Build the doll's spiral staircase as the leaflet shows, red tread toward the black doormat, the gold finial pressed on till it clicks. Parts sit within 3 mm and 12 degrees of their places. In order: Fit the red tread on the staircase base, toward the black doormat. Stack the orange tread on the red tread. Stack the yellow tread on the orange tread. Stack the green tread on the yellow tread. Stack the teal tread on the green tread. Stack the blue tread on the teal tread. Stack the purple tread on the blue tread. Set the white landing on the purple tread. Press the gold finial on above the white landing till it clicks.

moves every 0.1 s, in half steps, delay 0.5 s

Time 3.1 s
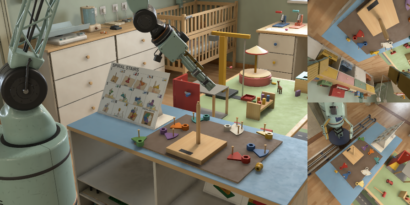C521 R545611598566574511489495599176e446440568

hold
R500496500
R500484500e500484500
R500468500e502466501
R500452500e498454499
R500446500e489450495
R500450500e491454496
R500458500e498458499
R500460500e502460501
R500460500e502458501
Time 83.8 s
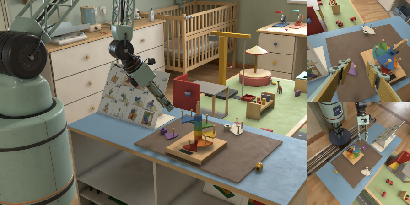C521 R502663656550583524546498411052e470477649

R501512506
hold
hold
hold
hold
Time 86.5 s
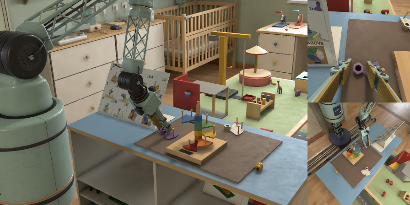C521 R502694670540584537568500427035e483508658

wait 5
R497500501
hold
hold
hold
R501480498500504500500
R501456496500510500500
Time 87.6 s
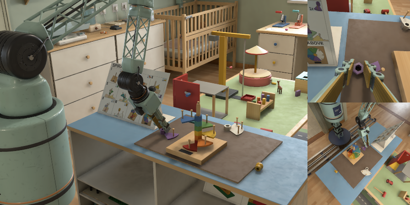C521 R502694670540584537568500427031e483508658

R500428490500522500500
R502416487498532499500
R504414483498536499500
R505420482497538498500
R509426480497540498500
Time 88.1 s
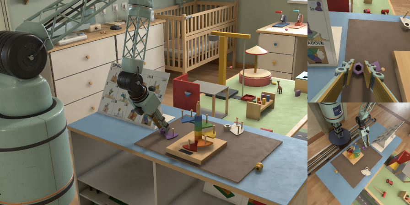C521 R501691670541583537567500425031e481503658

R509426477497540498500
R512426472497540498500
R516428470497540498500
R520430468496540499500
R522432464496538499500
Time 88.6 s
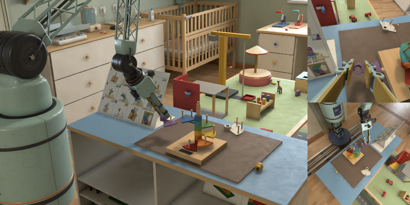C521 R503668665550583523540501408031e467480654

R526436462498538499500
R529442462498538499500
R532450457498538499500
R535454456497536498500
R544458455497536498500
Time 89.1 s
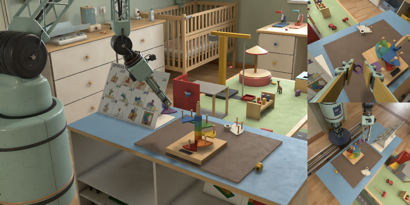C521 R507651658554584506510501401031e456461645

R549464451496538499500
R555474448497540501500
R563482448498540499500
R570492449498538499500
R571500450498536499500
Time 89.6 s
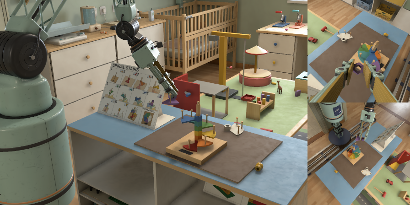C521 R515637647554584489478501402031e455451634

R563506458498530496500
R550510469498522496500
R529508483
R510502492499502497500
hold
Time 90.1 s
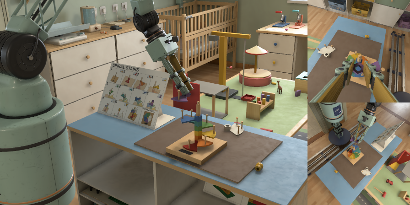C521 R531632634545584471446500416031e466451626

hold
R501514503
R499524502
R501530503
R500526500
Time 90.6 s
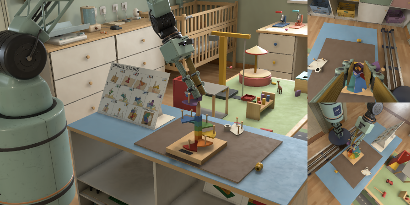C521 R540634628542584464435500424031e472454625

R500522500
R500524500
R500532500
R500540500
R500544500
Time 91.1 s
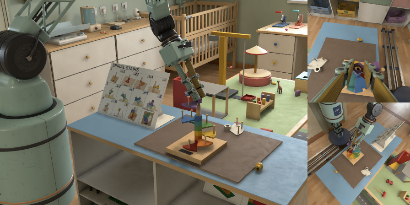C521 R540639629542583464435500424031e474459628

R500542500
R499530502
R499518502500500500517
R500508500
hold
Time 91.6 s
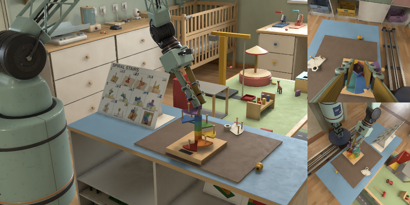C521 R540647629542583464435500424031e478466632

hold
hold
hold
hold
hold
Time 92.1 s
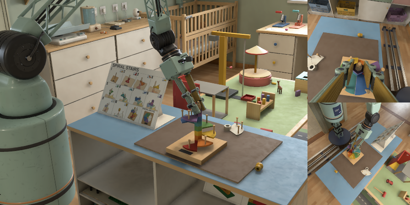C521 R540653629542583463435500424031e480470634

hold
hold
hold
hold
R484480516
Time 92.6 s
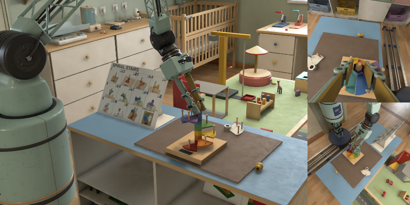C521 R540653629542583464435500424048e480470634

R471462536500498500500
R468452560500492500500
R483462573498484499504
R512484581498478499500
R537510579498474499505
R565538572499472497500
R579552565501470496500
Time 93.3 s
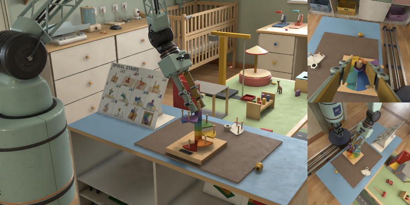C521 R536647634543583465436500423048e473465636

R583560555501468496500
R584568551502468494500
R579576547503470495500
R573580546503472495500
R567586544503474495500
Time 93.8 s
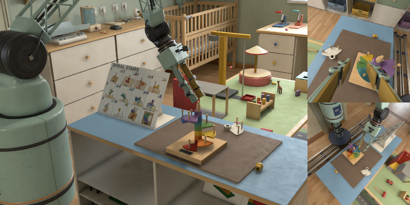C521 R546650655551582474456499410053e474472642

R562586541505478493500
R554576535506484495500
R541558528505488496500
R523532516
hold
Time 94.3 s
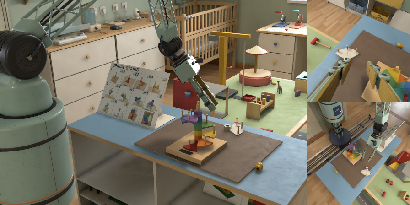C521 R563668667556581484476497403053e486493647

hold
hold
hold
hold
R513522499
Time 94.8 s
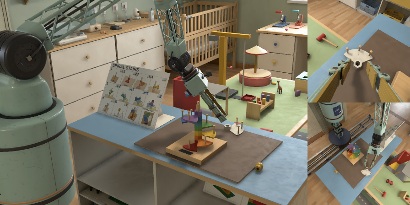C521 R573683674559580490485499401053e492506649

R524544497
R531556494
R525548495
R518534498501498498500
R512524501
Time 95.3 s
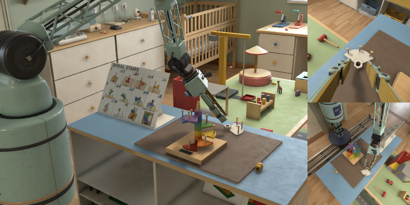C521 R574683674559580491486500401053e493507649

hold
hold
hold
R501500498500500500460
R501502498500500500460
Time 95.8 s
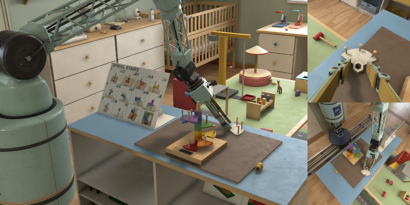C521 R580694673559580491486499401053e499518649

R500500500500500500460
R500500500500500500460
R500500500500500500464
hold
hold
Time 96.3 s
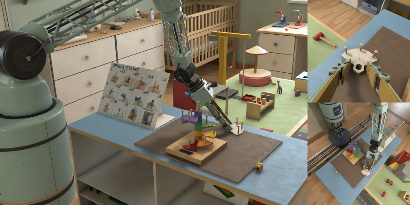C521 R581695673560580491486500401053e499518649

hold
R497480498500502500500
R495456494500506500500
R485426483500512500500
R476412471499518502500
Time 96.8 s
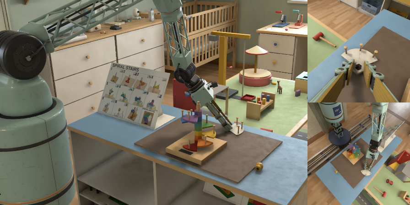C521 R580695673560580492486500401031e499518649

R466406462499520502500
R461406458496520502500
R459410454496520502500
R457410450496520502500
R456412448496520502500
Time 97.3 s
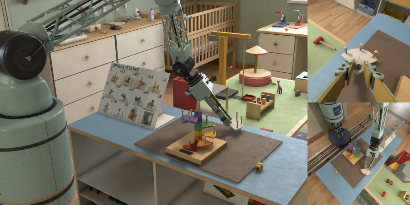C521 R577679668559580488478502403031e495506647

R453416448496520502500
R452418447496522502500
R451420444496522502500
R446424441496524502500
R441434437496526502500
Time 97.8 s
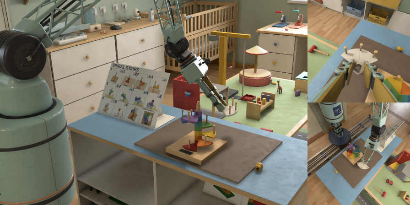C521 R567658657557580480465502406031e486482640

R433452432494528501500
R429472431496526502500
R438492442496522502500
R450504456496518502500
R473508476
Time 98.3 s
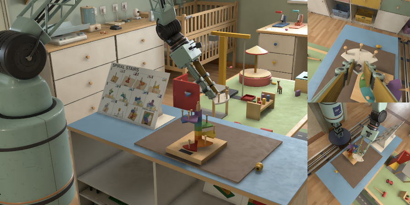C521 R553638642552580471449502414031e475463631

hold
hold
hold
R500512500
R499524502
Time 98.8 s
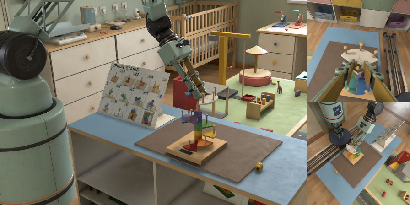C521 R539635629547580462436501424031e471458630

R499530502
R499526502
R500524500
R500524500
R500528500
